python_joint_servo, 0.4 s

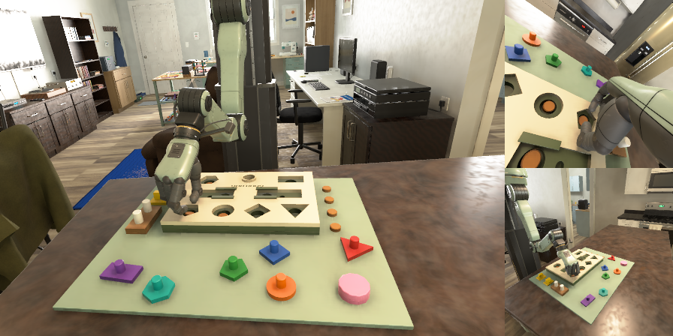R joints 5 11 113 -5 -86 6, 627 -46 49, 2 -2 -100, 98 -21 3, 15, tips 23 31 130, 24 77 131, 8 53 82, -14 49 73. Torso joints 703. Base. Camera 1224 211 426, -90 -14 -41, -12 99 -7
arm.servo_j([0.084, 0.192, 1.974, -0.091, -1.498, 0.104])
arm.gripper.move(0.015)
arm.move_thumb(0.023, 0.031, 0.130)
arm.move_index(0.024, 0.077, 0.131)
arm.move_middle(0.008, 0.053, 0.082)
arm.move_ring(-0.014, 0.049, 0.073)
torso.move(0.703)
base.move(0.000, 0.000, 0.000)

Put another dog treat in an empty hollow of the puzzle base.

arm.servo_j([-0.163, 0.254, 1.954, -0.355, -1.617, 0.268])
arm.gripper.move(0.025)
arm.move_thumb(0.022, 0.025, 0.128)
arm.move_index(0.022, 0.086, 0.130)
arm.move_middle(0.008, 0.053, 0.088)
arm.move_ring(-0.014, 0.048, 0.080)
